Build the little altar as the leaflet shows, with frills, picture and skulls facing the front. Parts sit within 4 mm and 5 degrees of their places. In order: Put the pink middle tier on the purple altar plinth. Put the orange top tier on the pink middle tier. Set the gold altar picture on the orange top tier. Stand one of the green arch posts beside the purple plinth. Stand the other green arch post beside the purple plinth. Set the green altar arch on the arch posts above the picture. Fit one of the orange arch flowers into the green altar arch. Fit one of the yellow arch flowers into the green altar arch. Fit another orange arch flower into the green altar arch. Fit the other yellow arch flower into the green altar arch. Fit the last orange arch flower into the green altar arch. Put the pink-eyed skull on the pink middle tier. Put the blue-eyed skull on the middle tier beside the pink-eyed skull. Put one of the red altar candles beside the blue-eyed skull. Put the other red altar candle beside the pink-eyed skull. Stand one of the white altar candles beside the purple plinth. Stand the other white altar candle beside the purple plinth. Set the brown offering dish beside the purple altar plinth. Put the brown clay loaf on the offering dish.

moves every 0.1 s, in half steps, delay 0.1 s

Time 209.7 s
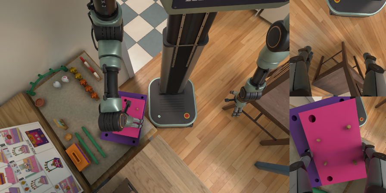C572 R470684276508598520592500460116t500432645i512563648m488567647e463605341 L623742308512599504499496600126t500575645i512426647m488426647e608608328

R496498492500550502500
R493496490498550502500i500485502m500477503
R494496492498548500500
R494498494500542500500
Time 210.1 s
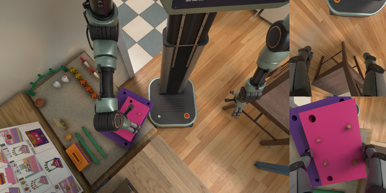C572 R469684274513598516575501433116t500432645i512563648m488567647e459604341 L623742308512599504499496600126t500575645i512426647m488426647e608608328

R496498494500534500500
R496498496500526500500
R498498498500518500500
hold
